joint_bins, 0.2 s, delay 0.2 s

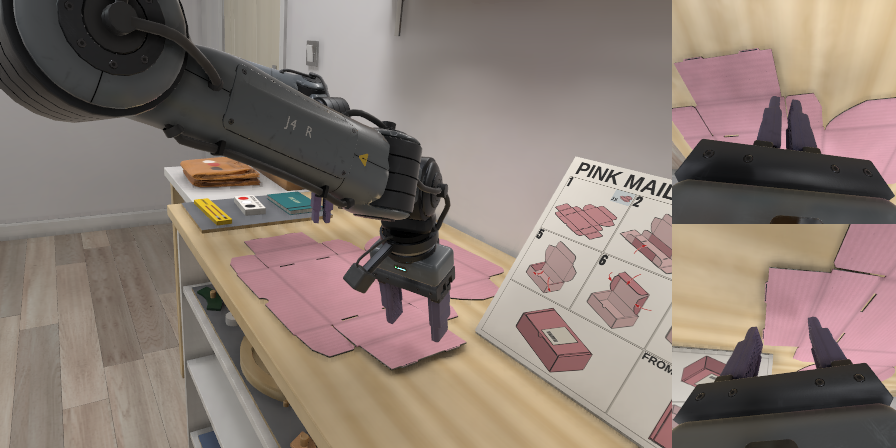R joints -27 18 -10 102 -19 -52 11, 295 -224 56, 29 11 -95, -41 91 -2, 59. L joints 1 15 -16 83 -62 -72 -26, 352 195 60, -3 -2 -100, 97 -23 -3, 13. Torso joints 638. Base. Camera -93 -693 402, 45 83 -34, 89 -46 6

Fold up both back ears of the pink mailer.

128 130 147 119 119 146 139 250 131 128 127 126 129 126 127 35 128 128 128 128
